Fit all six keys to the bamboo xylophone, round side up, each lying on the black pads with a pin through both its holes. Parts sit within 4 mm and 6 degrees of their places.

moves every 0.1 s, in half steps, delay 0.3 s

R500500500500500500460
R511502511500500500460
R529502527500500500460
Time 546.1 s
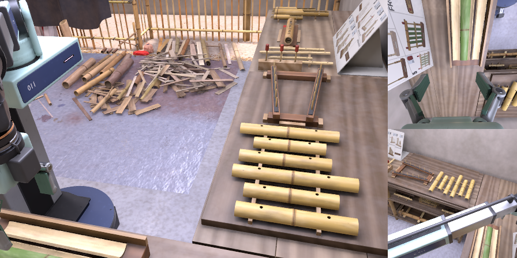C534 R432599340500600500527500596096e421546362

R556504550500500500470
R580506572
R597508587
R608510596
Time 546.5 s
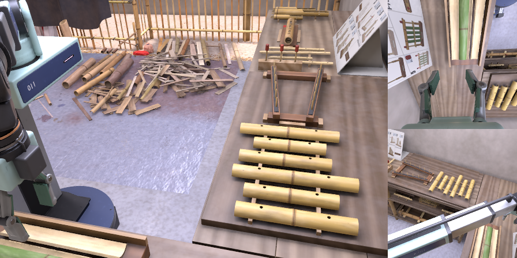C534 R433600341500600500527500596060e423547363

R611510599
R611510599
R612510600
R612512600
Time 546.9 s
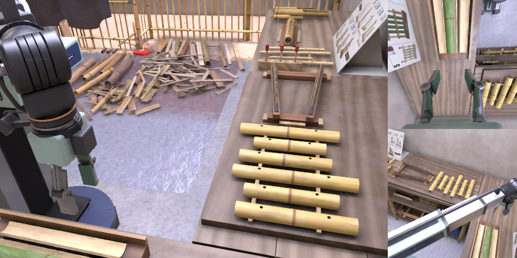C534 R450601355500600500527500596055e435548375

R612512600
R611514599
R611514599
R611516599
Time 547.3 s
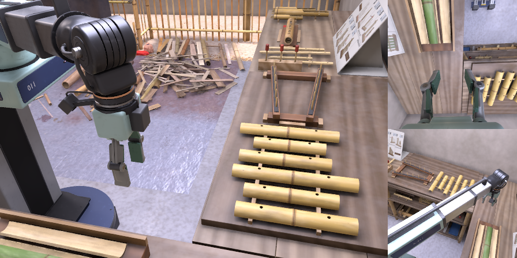C534 R468603372500600500527501596055e450549389

R612518600
R612520600
R611520599
R611522599
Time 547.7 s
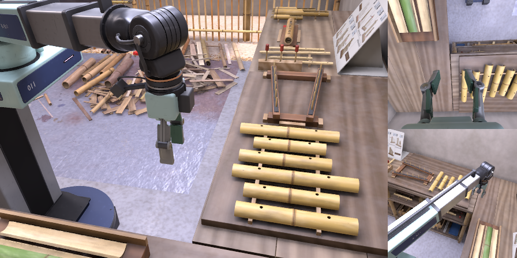C534 R486605388500600500527501596055e466551403

R611522599
R611524599
R611526599
R611530599
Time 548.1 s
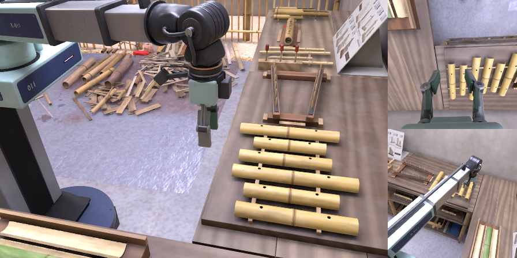C534 R504609404500600500527501596055e481554416

R610534597
R608538598
R608542596
R606546596
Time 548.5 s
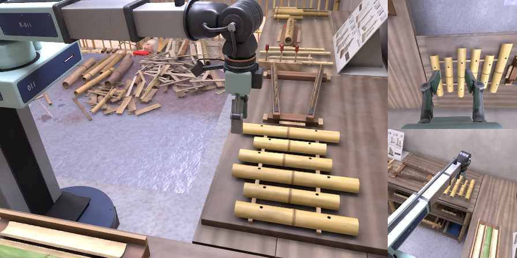C534 R522613419500600500527501596055e498557429

R604554593
R601562590
R593576582
R583588573
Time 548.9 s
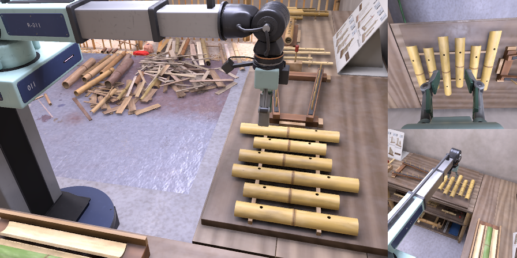C534 R539620435500600500527500596055e514563442

R563590556
R540582538
R521560519
R508534508
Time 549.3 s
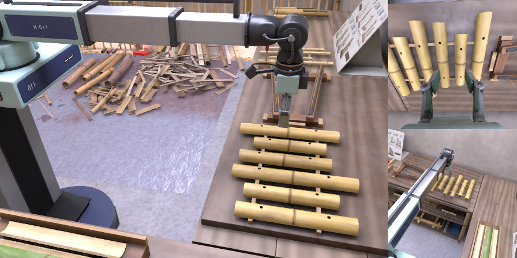C534 R554632448500600500527500596055e529573454

hold
R500504500500498500500
hold
hold
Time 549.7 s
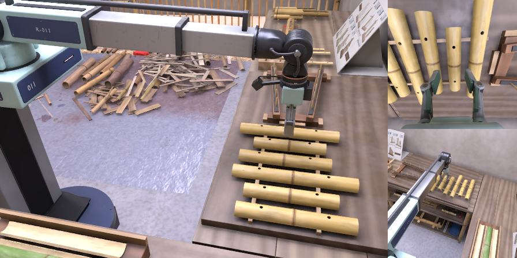C534 R558641452500600500527500596055e534583458

R505520502500500500500
R509540507500502500500
R509562507
R506572504
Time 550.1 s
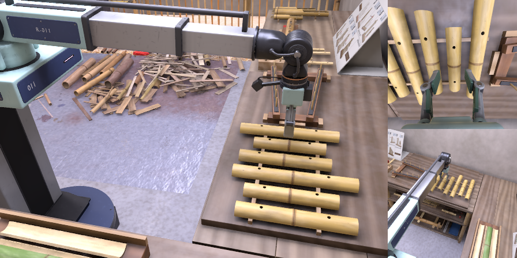C534 R558642452500600500526500597055e534583458

R503572501
R500566500
R500544500
hold
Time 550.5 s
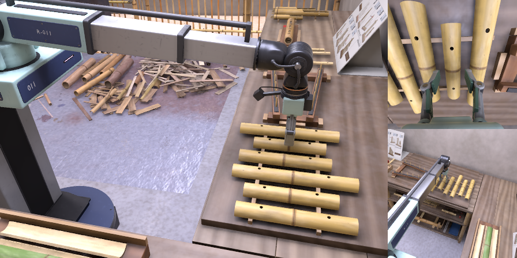C534 R559650452500600500527500596055e535590459

hold
R500500500500500500460
R500500500500500500460
R500500500500500500460
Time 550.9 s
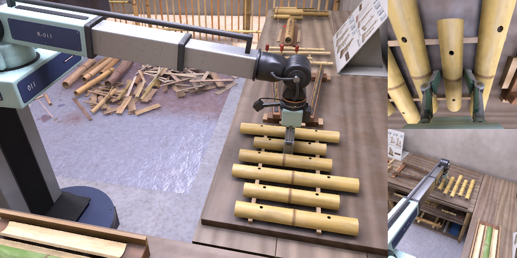C534 R559658452500600500527500596055e535598459

hold
R500500500500500500460
hold
hold
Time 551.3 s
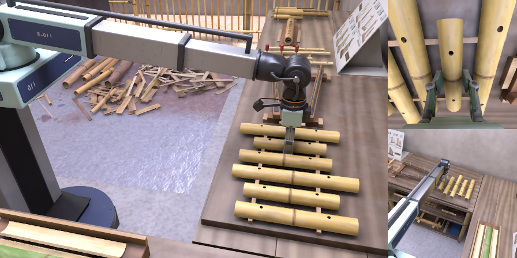C534 R559658452500600500527500596041e535598459

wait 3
R500474500
R501446502
R504410514
R510392533
R520400568
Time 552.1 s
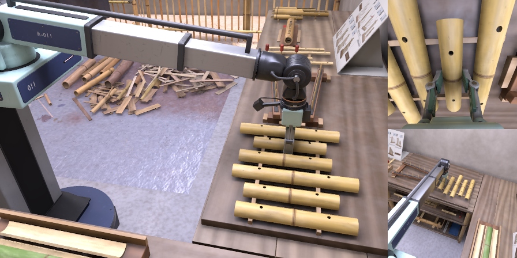C534 R559657452500600500527500596041e535597459

R529420600
R538452625
R541478639
R542496641
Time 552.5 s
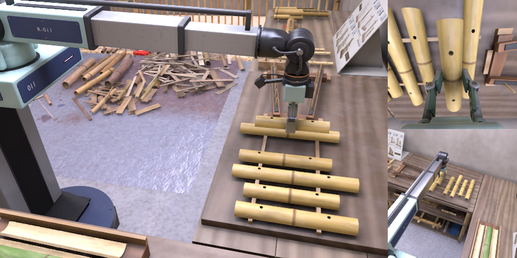C534 R561641459500600500527500596041e536584463

R540506635
R533516610
R523524581
R513520547
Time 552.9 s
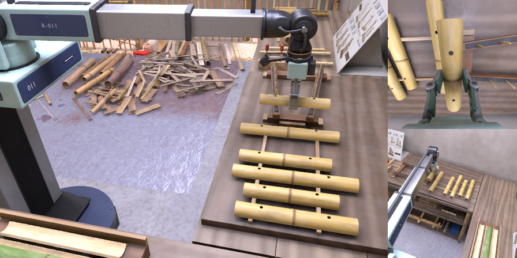C534 R568637481500600500527501596041e542579481

R507512523
hold
hold
R500502500500498500500
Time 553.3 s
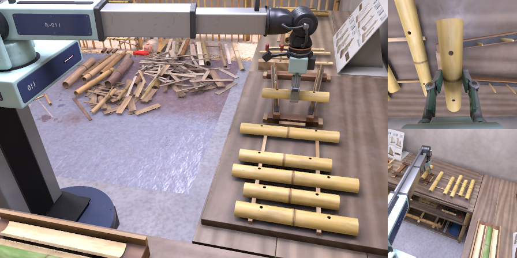C534 R571640493500600500527500596041e546581495

hold
hold
hold
R500514500
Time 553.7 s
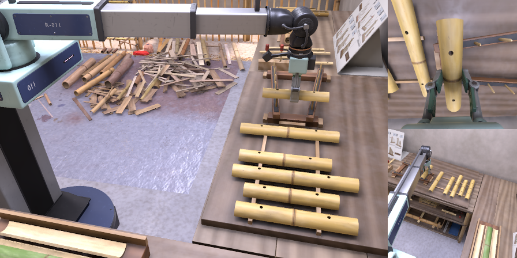C534 R572640494500600500526500596041e547582495

R500528500
R500538500
R500536500
R500532500
R500528500
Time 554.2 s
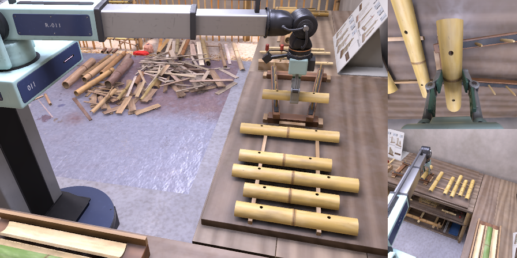C534 R572642494500600500526500597041e547584495

R500526500
R500524500
R500518500
hold
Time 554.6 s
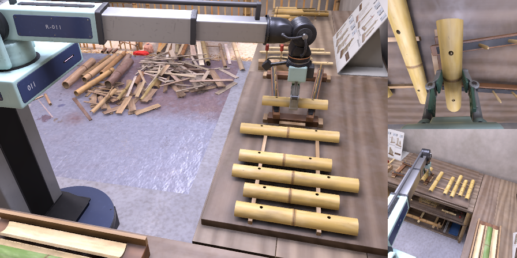C534 R572648494500600500526500597041e547589495

hold
R500504500500502500510
R500502500500502500505
hold
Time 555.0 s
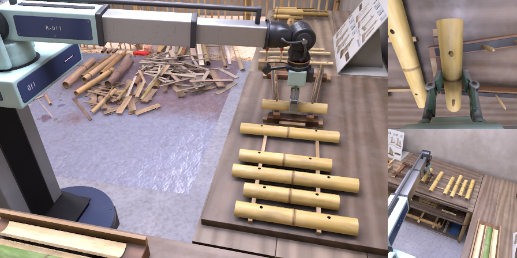C534 R572651494500600500526500597041e547591495

hold
hold
hold
R500476500
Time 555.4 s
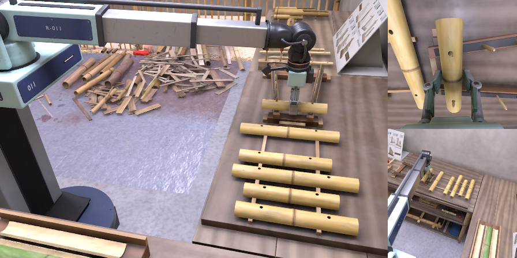C534 R572651494500600500527500596046e547592495

R498452494
R490432467
R483432433500500500508
R474448396
R468472372
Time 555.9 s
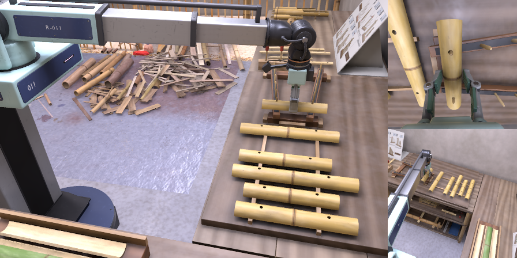C534 R572648494500600500527500596046e547589495

R465490361
R465496356
R465498354
R463500355
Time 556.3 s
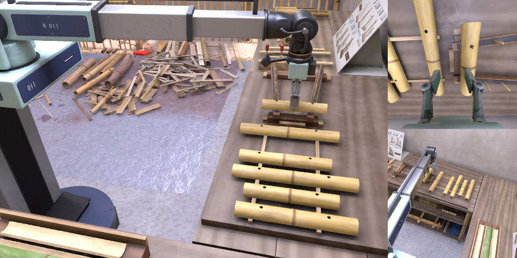C534 R568639480500600500527500596054e543581483

R462500353
R462500353
R463500355
R463500355
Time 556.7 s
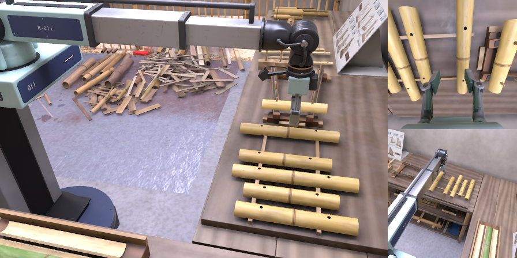C534 R563638457500600500527500596054e538580462

R463500355
R463504355
R465516361
R469530374
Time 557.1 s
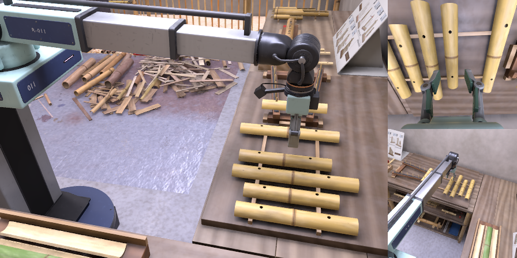C534 R556639433500600500527500596054e533580442

R476546406
R484552442
R493540473
R497522488
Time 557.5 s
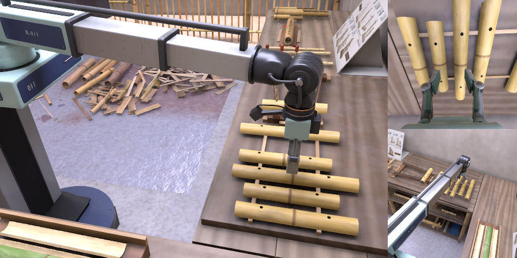C534 R551640413500600500527500596054e528582421

hold
hold
hold
hold
